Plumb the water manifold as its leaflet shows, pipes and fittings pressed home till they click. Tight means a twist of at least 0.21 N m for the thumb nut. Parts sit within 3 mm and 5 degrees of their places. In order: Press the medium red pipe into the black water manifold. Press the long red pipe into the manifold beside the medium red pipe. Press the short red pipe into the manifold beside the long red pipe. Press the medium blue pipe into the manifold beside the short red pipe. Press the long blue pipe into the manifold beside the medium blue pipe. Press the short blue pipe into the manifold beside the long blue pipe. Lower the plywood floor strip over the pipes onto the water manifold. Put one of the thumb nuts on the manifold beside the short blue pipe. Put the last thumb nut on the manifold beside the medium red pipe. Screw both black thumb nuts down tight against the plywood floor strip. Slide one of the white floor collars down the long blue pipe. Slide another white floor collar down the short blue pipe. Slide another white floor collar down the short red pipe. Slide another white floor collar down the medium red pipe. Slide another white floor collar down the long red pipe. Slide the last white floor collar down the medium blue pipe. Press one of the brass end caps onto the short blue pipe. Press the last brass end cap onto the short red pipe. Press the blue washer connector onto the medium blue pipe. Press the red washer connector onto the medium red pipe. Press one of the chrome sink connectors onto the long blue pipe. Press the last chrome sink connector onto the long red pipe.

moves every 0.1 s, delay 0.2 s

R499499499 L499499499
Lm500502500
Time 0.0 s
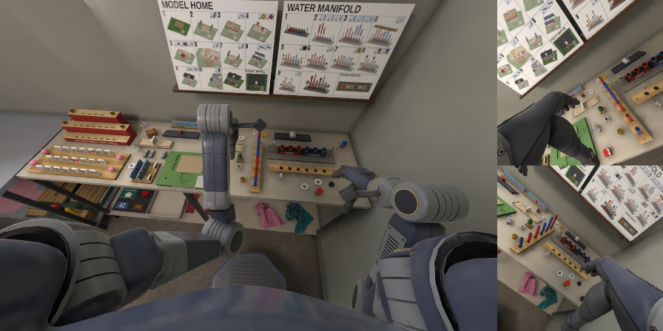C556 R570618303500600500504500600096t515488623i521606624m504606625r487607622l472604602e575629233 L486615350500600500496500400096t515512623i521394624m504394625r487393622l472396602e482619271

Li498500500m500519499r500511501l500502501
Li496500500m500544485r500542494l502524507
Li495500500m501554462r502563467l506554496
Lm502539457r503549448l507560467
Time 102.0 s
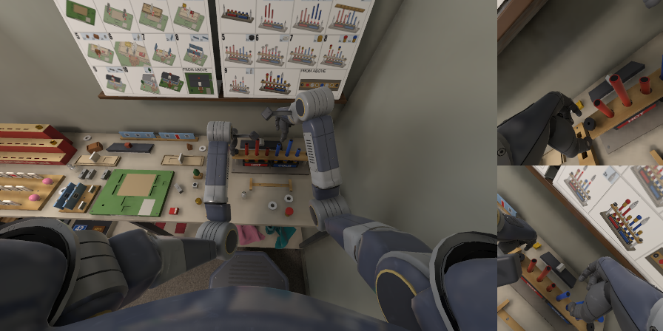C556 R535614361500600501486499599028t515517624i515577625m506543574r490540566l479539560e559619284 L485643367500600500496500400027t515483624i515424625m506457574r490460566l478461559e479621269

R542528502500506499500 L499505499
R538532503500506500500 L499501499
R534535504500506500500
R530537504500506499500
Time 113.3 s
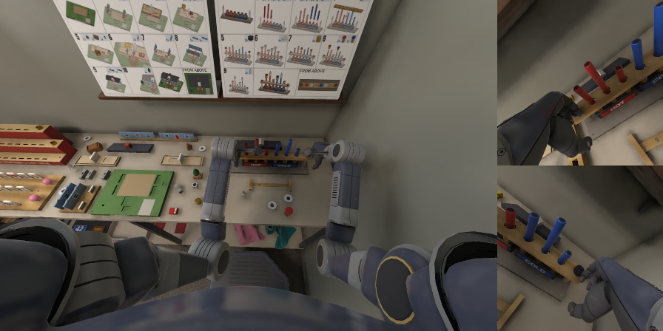C556 R568647353500600501504499600026t515517624i514573625m506543574r490540566l479539560e559631258 L485647356500600500496500400026t515483624i517427625m506457574r490460566l478461559e472627259

R489495502i501502501 L488496502i498496501e504498504
R495491501i500503501 L494491501i499496501
R503486511 L503485511i500498500
R509483522 L510483523
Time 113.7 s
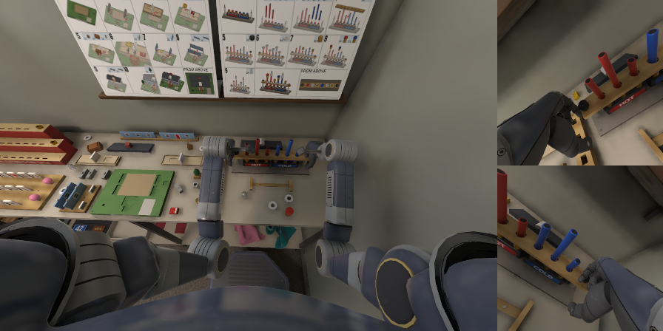C556 R563645354500600500503500600027t515517624i515575625m506543574r490540566l479539560e559630259 L481646357501600500496500400027t515483624i515424626m506457574r490460566l478461559e474627260

R511489525e513489527 L511490525
R509496521 L508497520
R504499510 L504498510
L500498501
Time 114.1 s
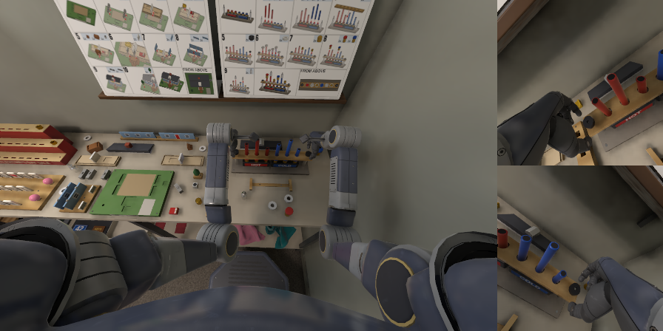C556 R567641363500600500503500600028t515517624i515576626m506543574r490540566l479539560e563626269 L485641367501600500496500400027t515483624i515424625m506457574r490460566l478461559e480621270

hold
hold
hold
hold
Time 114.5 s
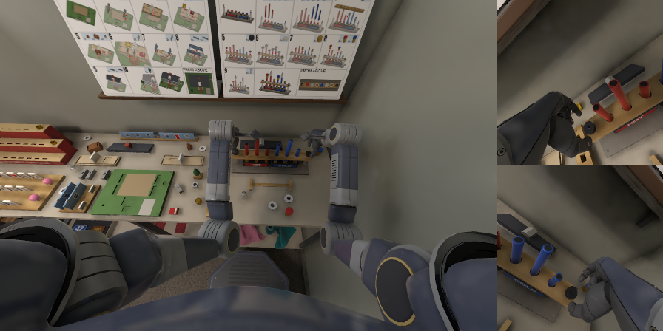C556 R568641364500600500503500600028t515517624i515576626m506543574r490540566l479539560e564626270 L485641367501600500496500400027t515483624i515424625m506457574r490460566l478461559e480621271

R499500500 L500501500
hold
hold
R499499499500498500500t500501500i500499500 L499500499500497500500t500499500i500501500
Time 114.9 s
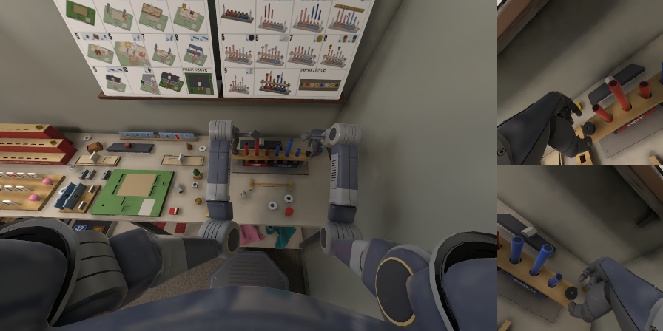C556 R567641364500600500503500600028t515517624i515576626m506543574r490540566l479539560e564626270 L485641368501600500496500400027t515483624i515424625m506457574r490460566l478461559e480621270

R499499499500484500500t500503500i500497500 L499500499500484500500t500497500i500503500
R500500499500469500500t501512498i501489498m500500499r500500499l500501498 L500499499500470500500t501487498i502512498m500500498r500500498l501499499
R500500499500464500500t500504499i500496499m500501500r500500501l500501500 L501499499500464500500t500497500i500503500m500499500r499500500l501500500
R500499499500463500500t501511498i501489498m500500498r500500498l501500498 L501499499500462500500t501489498i501511498m500500498r500500498l500500499
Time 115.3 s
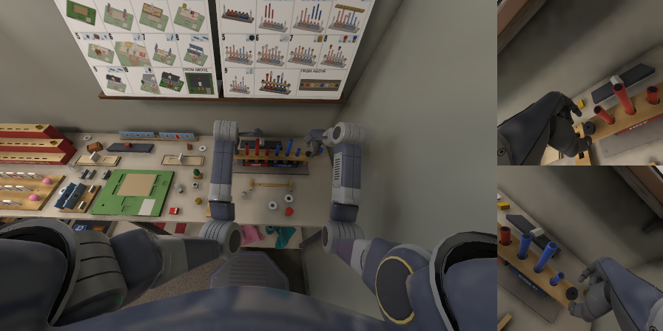C556 R567641364500600500479500598021t515522624i515572625m506543574r490540566l478539559e566625271 L485642368501600500521500402020t515478624i516428625m506457574r490460566l479461559e483619270

R500499499500462500500t499496501i499504501m500500501r500500501l501500501 L499499499500462501500t499504501i499497501m500500501r500500501l500500501
R499500499501465500500 L499500499500465501500i499496501
R499505499500479500500t499494501i499506501r500500501l500500501 L499506499500478500500
R499511498500493500500 L498511498
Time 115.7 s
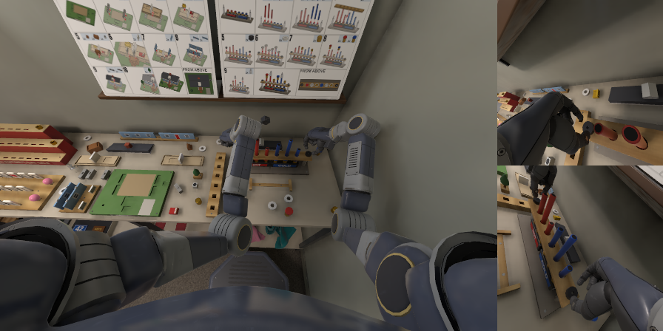C556 R567642364500600500430500572019t515523624i515571625m506543574r490540566l479539559e573619279 L485642367500600500570500428018t515476624i515430625m506457574r490460566l479461559e489613273

R498513498500499500500 L498512497
R499511498 L499511498500500500500e501500499
R499506499 L499507499
R500503499 L500503499
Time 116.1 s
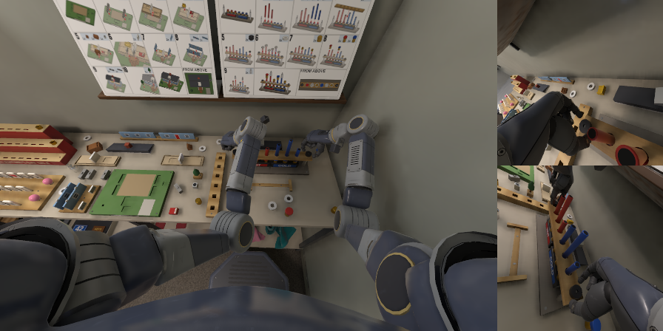C556 R567647364500600500426500567021t515521624i515572625m506543574r490540566l479539560e573620279 L485647367500600500575500433021t515478624i515428626m506457574r490460566l479461560e489613273

L499501499
hold
hold
hold
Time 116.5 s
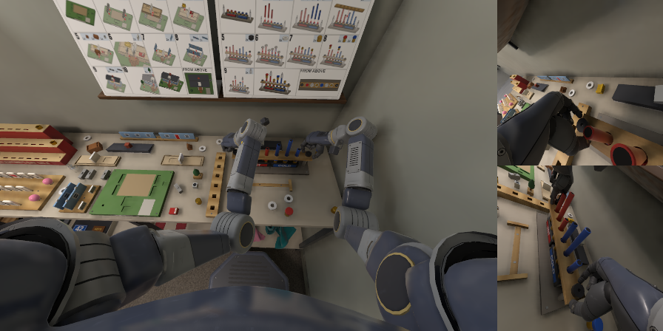C556 R567648364500600500426500567021t515521624i515572625m506543574r490540566l479539560e573620278 L485648367500600500574500433021t515478624i515428626m506457574r490460566l479461560e489613273

hold
R498499499 L499499499
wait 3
Rt500505500i500495500 L499498499t500494500i500506500
hold
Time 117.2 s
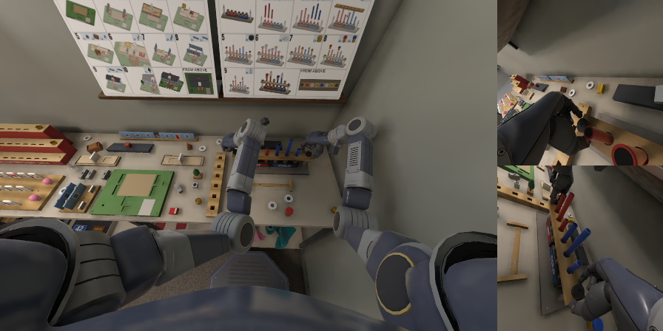C556 R567648364500600500426500567021t515521624i515572625m506543574r490540566l479539560e573620278 L485648367500600500574500433021t515478624i515428626m506457574r490460566l479461560e489613273

R500498499t500505500i500495500 Lt500494500i500506500
Rt500504500i500495500 L499500499500501500500t500495500i500506500
R499499499t500504500i500495500 Lt500501500i500504500
Rt500501500i500500499 Lt501488497i502512496m500500499r500500499l500500499
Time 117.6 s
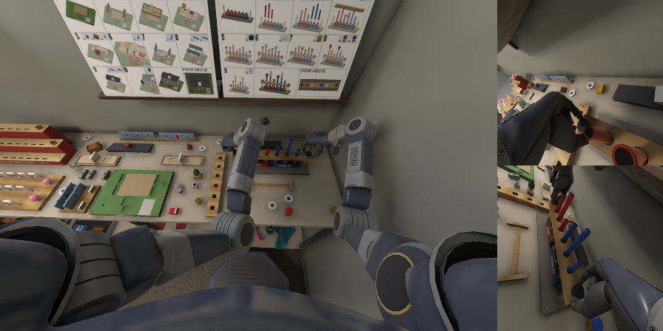C556 R567647364500600500426500567013t515527624i515567626m506543574r490540566l479539560e573620278 L485647367500600500574500433013t515473625i515434626m506457574r490460566l479461560e489613273

Rt501510497i502488496m500500499r500500499l500500499 Lt502476492i504523491m500500497r500500497l501500497
Rt502523493i504477492m500500497r500500497l500500497 Lt504467487i506531486
Rt503531487i505469487l501500497 Li505530487m500500497r500500497l501499497
R499499499500502500500m500500497r500500497 L499499499500502500500t504467487i506530486m500500497r500500497
R499499499500512500500m500500497r500500497l501501498 L499499499500512500500m500500497r500500497l500500498
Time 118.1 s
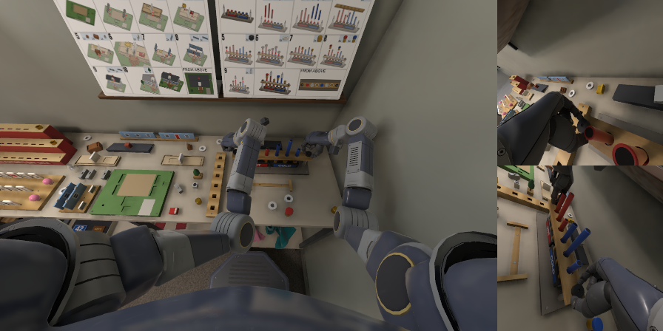C556 R567648364500600500426500567010t515529624i516565625m506543572r490540564l478539558e573620278 L485647367500600500574500433010t515472624i515436625m506456571r490460563l479461557e489613273

R499499499500522500500m500500497l501501498 L499499499500522500500t503468487m500500497r500500497l500500498
R499499499500527500500t505530488m500500497r500500497l500500498 L499499498500527500500
R499499499500528500500m500500497l500500498 L499499499500528499500i506531486m500500497r500499497l500499498
R499499499500528499500m500500497r500501497l500500498 L499499499500528499500
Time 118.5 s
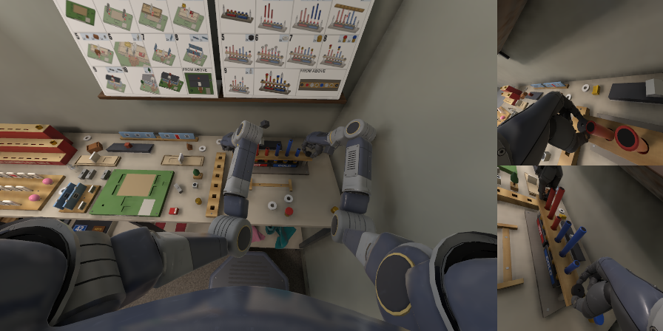C556 R567648364500600500443500582010t513530624i517565625m506543568r490540561l479540555e569624273 L485647367500600500557500418010t516471624i515436625m507456567r490460560l479460554e485618269

R499499499500528499500 L499499499501528500500m500500497l500499498
R500499499500528500500t507530488m500501497r500501498l500501498 L499499498501529500500m500499498r500499498
R500499499500527500500 L499499498500527500500
R499499499500517500500 L499499499500516500500
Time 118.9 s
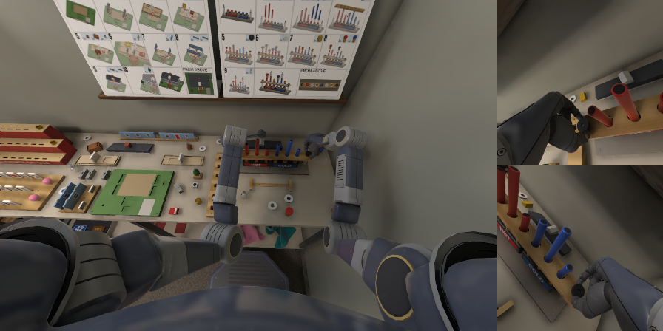C556 R567648364500600500483500599010t514530624i517565625m506544565r490541558l479540553e564627268 L485647367500600500516500401010t516471624i515436625m507456564r490459557l478459552e479622267

Rm500501499r500501499l500501499 Lm500499499r499498499l500499499
hold
hold
R499499499500508499500r499501499 L499499498500508499500
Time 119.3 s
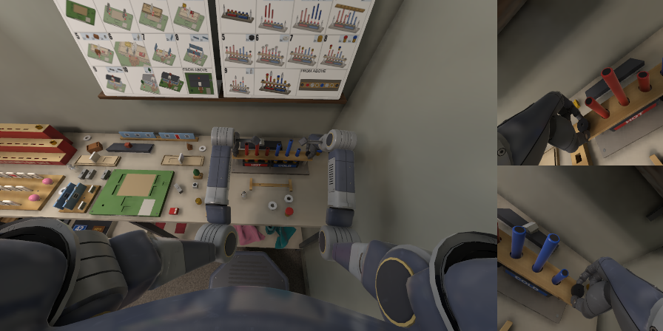C556 R567648364500600500504500600011t515529624i517565625m506545563r490542557l478541551e562627267 L485647367499600500496500400011t516471624i515436625m507455563r490457556l478458551e478622268

R499499499500516499500 L499499498500517500500
R498499499500519500500 L499499499500519500500
R498499499500518500500 L499499499500518500500e499497508
R498499499500510500500 L499499498500511500500
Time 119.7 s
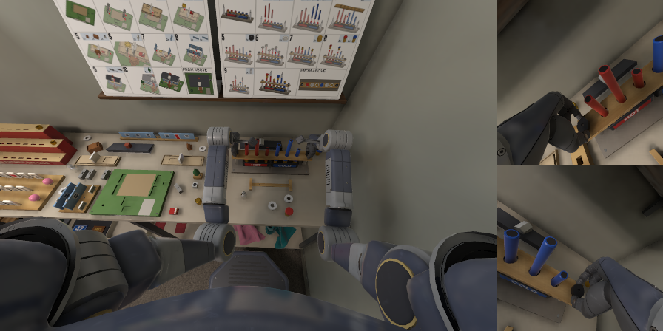C556 R567648364500600500519500598011t515529624i517565625m506545562r490542556l478542551e561628267 L485647367500600500481500402011t516471624i515436625m507454562r490457555l478458551e476623269

R499499499500503500500
R499499498
hold
R499499499500501500500 L499499498500502500500t501469488
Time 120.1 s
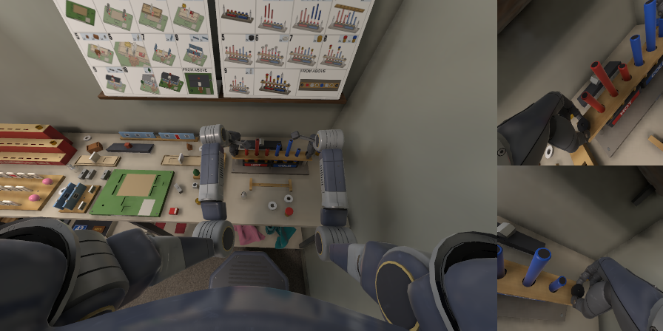C556 R567648364500600500532500595011t515529624i517565625m506545562r490543556l478542551e560628267 L485648367500600500468500405011t516471624i515436625m507454562r490457555l478458551e476622270

R498499499500508500500t507530488r500501500 L499499498500509500500
R498499499500515500500 L499499498499515500500
R498499499500518500500 L499499499499518500500
R498499499500518500500 L499499498500518500500
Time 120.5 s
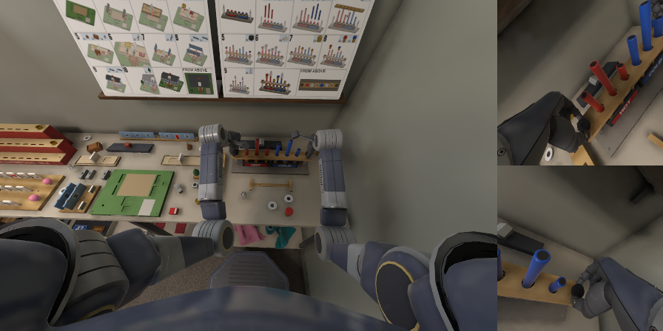C556 R567648364500600500540500592011t515529624i517565625m506545562r490543556l478542551e559628268 L485648367500600500460500409011t516471624i515435625m507454562r490457555l478458550e475622272

R498499499500511500500 L499499498500512499500
R498499499500504499500
Lt500469487
hold
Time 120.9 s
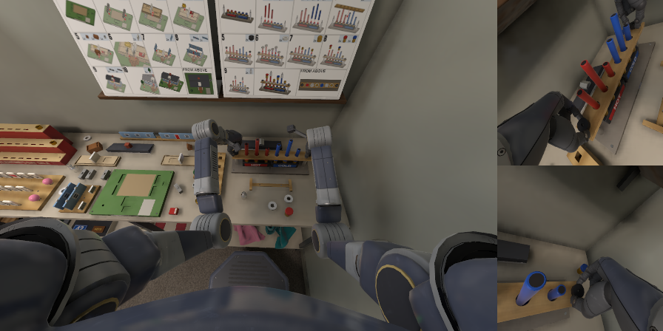C556 R567648364500600500558500581011t516529624i517565625m506545562r490543556l478542551e558627270 L485648367500600500441500419011t516471624i515435625m507455562r490457555l478458550e474621275

R498499499500501500500 L499499498500501500500
R498499499500508500500 L499499498500508500500
R497499500500515500500 L499499498500515500500
R497499500500518500500 L499499499500519500500
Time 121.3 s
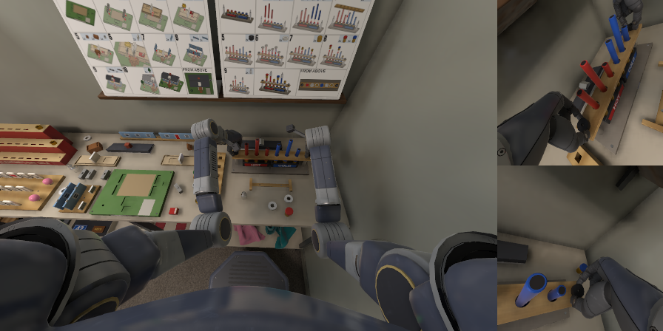C556 R567648364500600500560500580011t516529624i517565625m506545562r490543556l478542551e557627271 L485648367500600500440500420011t516471624i515435625m507455562r490457555l478458551e473621276

R498499500500518500500 L499499499500518500500
R498499500500511500500 L498499498500511500500
hold
L499499498t498470487i506533485
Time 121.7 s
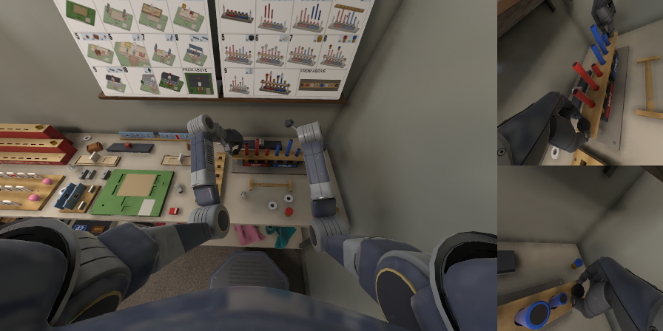C556 R567648365500600500578500562011t515529624i517565625m506545562r490543556l478542551e556625275 L485648367500600500422500438011t517471624i515435625m507455562r490457555l478458551e472619281

hold
R498499500500501500500 L499499499500502500500
R498499500500505500500t507531487i504471488 L499499499500509500500
R498499500500508500500 L499499499499514500500
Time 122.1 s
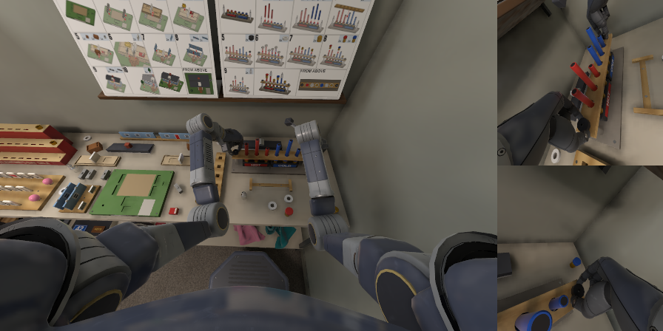C556 R567648364500600500579500561011t515529624i517565625m506545562r490543556l478542551e555625275 L485648367500600500421500439011t516470624i515435626m507455562r490457555l478458550e471619282

R498499500500510500500 L499499498499511500500
R498499500500510500500
R498499500500506500500
hold
